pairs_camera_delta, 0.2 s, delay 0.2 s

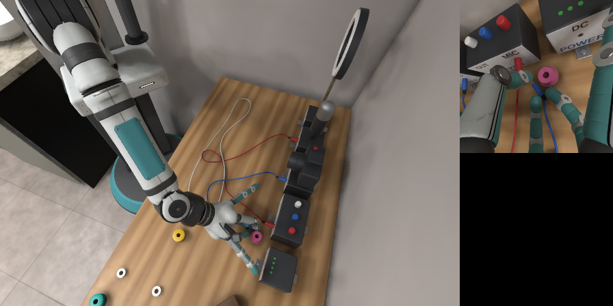R 56 214 651, 75 40 54, -66 36 66, 28, tips 0 -22 147, 111 -36 130, 13 18 146, -13 18 147, -113 -36 129. Camera 719, -1 -53 -85

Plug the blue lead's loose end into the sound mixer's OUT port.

position x=+4 y=+2 z=+19 rotation rx=+0.1 ry=-1.9 rz=-3.6 grip=-1 index index_x=+2 index_y=-1 index_z=-2 middle middle_x=+0 middle_y=+0 middle_z=+0 ring ring_x=+0 ring_y=+0 ring_z=+0 little little_x=+0 little_y=+0 little_z=+0
